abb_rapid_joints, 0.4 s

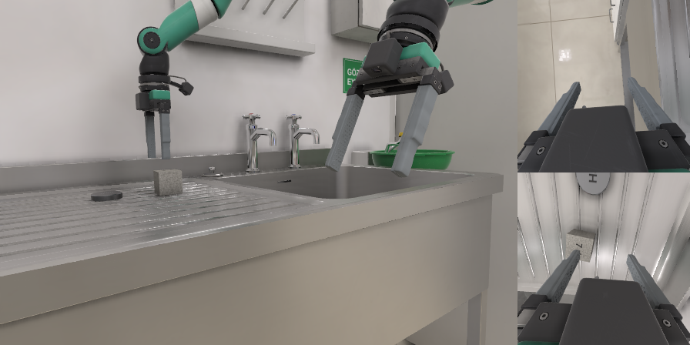R joints 22 39 16 1 -55 -22, 362 -348 364, 0 1 -100, -1 -100 -1, 80. L joints 0 -7 81 0 -45 0, 330 199 367, 48 0 -88, 0 -100 0, 80. Torso joints 603. Base. Camera 664 456 400, -58 -80 -10, -81 59 -2
T_ROB_R: MoveAbsJ [22.5,39.4,15.6,0.5,-55.1,-22.2], vmax, fine, tool0;
T_ROB_R: g_MoveTo 80.0;
T_ROB_L: MoveAbsJ [0.0,-7.0,81.0,0.0,-45.4,0.0], vmax, fine, tool0;
T_ROB_L: g_MoveTo 80.0;
Set_torso [603.4];
Set_base [0.0,0.0,0.0];

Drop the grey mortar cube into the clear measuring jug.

T_ROB_R: MoveAbsJ [18.6,36.8,14.6,4.3,-49.7,-16.3], vmax, fine, tool0;
T_ROB_L: MoveAbsJ [0.0,-7.0,81.1,0.0,-45.4,0.0], vmax, fine, tool0;
Set_base [0.3,0.1,0.0];
